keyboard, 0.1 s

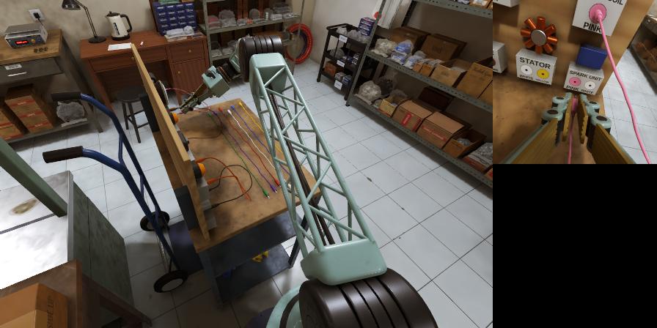R -307 648 1003, -79 52 -32, -45 -13 88, 10. Camera 1585, 0 73 69, 100 0 0

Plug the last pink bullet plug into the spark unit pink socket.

> a7 f3 s3 x10
